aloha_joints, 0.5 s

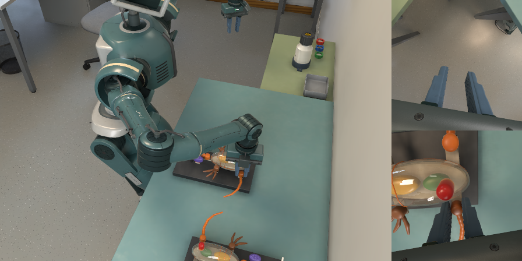R joints 107 58 -116 106 -84 77 133, 441 -289 74, -1 1 -100, 100 3 -1, 17. L joints 83 93 -69 116 97 -102 -39, 329 441 173, 0 -1 -100, -89 -47 0, 27. Torso joints 351. Base. Camera 421 -1053 1014, -12 70 -71, 98 18 1
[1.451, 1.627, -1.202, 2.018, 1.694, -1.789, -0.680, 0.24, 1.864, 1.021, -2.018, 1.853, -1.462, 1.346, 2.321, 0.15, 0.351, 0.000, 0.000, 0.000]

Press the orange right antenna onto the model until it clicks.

[1.450, 1.628, -1.204, 2.019, 1.693, -1.787, -0.680, 0.24, 1.863, 1.022, -2.018, 1.854, -1.462, 1.346, 2.321, 0.29, 0.351, 0.000, 0.000, 0.000]
